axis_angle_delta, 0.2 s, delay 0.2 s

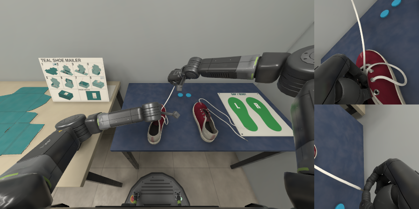R 635 -119 178, 34 -26 -90, 59 81 -1, 0, tips 18 40 107, 19 52 109, 7 44 65, -10 42 57, -22 41 52. L 455 -1 77, 2 3 -100, -99 13 -2, 0, tips 15 -40 125, 17 -54 126, 6 -44 73, -10 -40 65, -22 -39 59. Base. Head 0 46. Camera 101 -1 602, 66 0 -76, 0 -100 0

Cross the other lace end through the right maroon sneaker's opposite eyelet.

right position: 0.0 0.0 0.0; thumb: 0.1 0.6 -0.3; index: 0.1 -0.5 -0.3; middle: 0.0 0.0 0.1; ring: -0.1 -0.1 0.1; little: 0.1 -0.1 0.0
left position: -0.1 0.0 1.0; rotation: 0.53 0.84 -0.04 0.9; thumb: 0.0 -0.7 -0.2; index: 0.0 0.8 -0.2; middle: 0.0 0.0 -0.4; ring: 0.0 -0.1 -0.3; little: 0.1 -0.1 -0.3
base: 0.0 0.0 0.0
